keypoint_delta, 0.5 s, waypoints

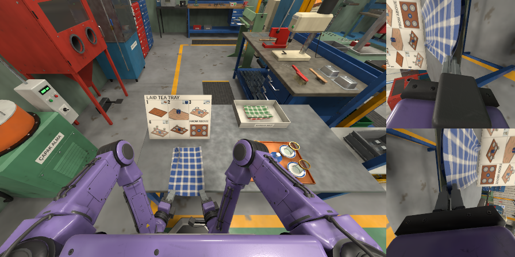R 46 733 172, -25 50 83, -14 -86 48, 11. L -107 733 173, 22 49 84, -12 87 -48, 3. Base. Head 0 50. Camera 1543, 0 77 64, 100 0 0

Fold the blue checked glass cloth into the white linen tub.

R501473511497505493500525485 L502472511496514490496524488 B500500500
